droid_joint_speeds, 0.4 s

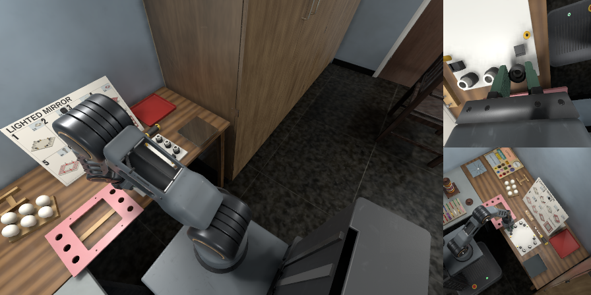R joints -8 47 107 -36 38 133, 484 -11 839, -4 -37 -93, -100 8 1, 30. Torso joints 546. Base. Head -55 53. Camera -17 106 1565, 35 -50 -80, -82 -57 0

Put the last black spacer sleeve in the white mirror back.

[0.00, 0.06, -0.03, -0.03, -0.03, 0.04, 0.74, 0.000, 0.000, 0.000, 0.000, 0.00, 0.00]
